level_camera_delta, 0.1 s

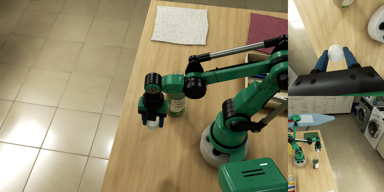R 10 796 485, 0 100 0, 98 0 -18, 36. Camera 1756, -2 81 59, 100 2 0

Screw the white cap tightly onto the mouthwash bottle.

R515449526500476500490
